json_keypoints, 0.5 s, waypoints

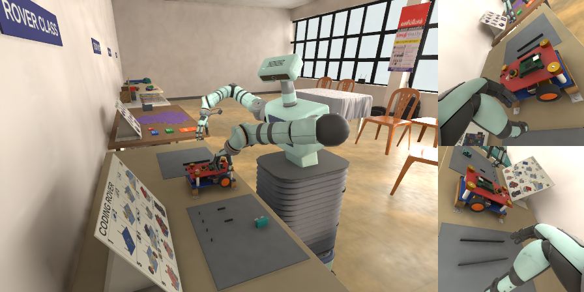R 462 -269 154, 0 0 -100, 70 71 0, 81, tips 13 -11 103, 20 89 104, 5 90 106. L 497 140 134, 1 0 -100, -52 85 -1, 37, tips 13 -15 105, 20 -64 106, 5 -64 106. Base. Camera 793 930 560, -31 -88 -35, -94 34 -1
{"right": {"points": [461.5, -269.4, 274.0, 426.6, -305.0, 153.8, 497.4, -233.5, 154.2], "thumb": [12.8, -10.6, 103.2], "index": [20.1, 89.2, 104.3], "middle": [5.2, 89.8, 105.6]}, "left": {"points": [495.3, 139.9, 254.0, 482.1, 163.9, 133.8, 511.5, 115.6, 134.3], "thumb": [12.9, -14.9, 104.5], "index": [20.1, -64.1, 105.6], "middle": [5.2, -64.1, 105.5]}, "base": [0.0, 0.0, 0.000]}

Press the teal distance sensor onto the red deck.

{"right": {"points": [461.6, -269.4, 273.6, 426.7, -305.2, 153.5, 497.4, -233.6, 153.7], "thumb": [12.9, -11.0, 103.5], "index": [20.1, 89.1, 104.4], "middle": [5.1, 89.1, 105.4]}, "left": {"points": [451.6, 278.7, 218.5, 444.6, 306.9, 98.5, 459.1, 251.2, 98.4], "thumb": [12.9, -14.8, 105.0], "index": [20.5, -64.2, 105.3], "middle": [5.1, -64.3, 105.5]}, "base": [-0.1, -0.1, 0.000]}
